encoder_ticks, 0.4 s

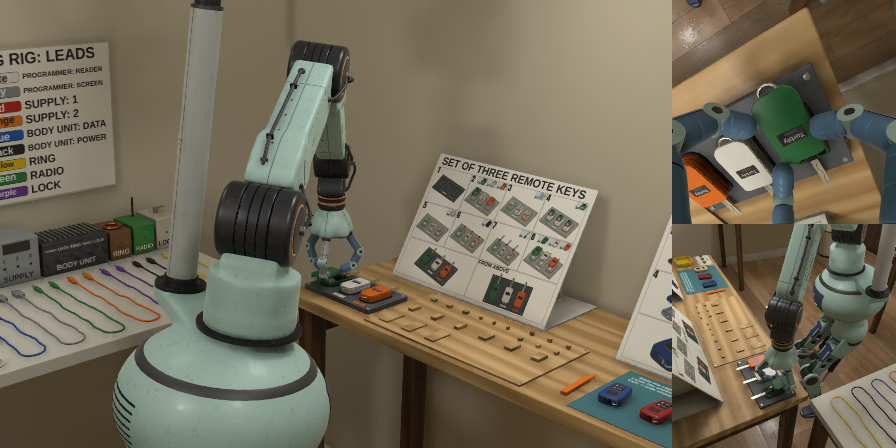R joints -55 50 83 -8 43 11, 316 485 36, 0 1 -100, 64 77 0, 44, tips 0 -31 134, 27 14 133, -26 14 132. Torso joints 287. Base. Camera -509 -1327 770, 40 87 -30, 91 -41 2
1424,2622,2987,1953,2537,2168,44,0,-31,134,27,14,133,-26,14,132,287,0,0,2048

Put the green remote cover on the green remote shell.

1443,2657,2919,1956,2564,2134,29,0,-31,134,22,13,131,-22,13,131,287,0,0,2048
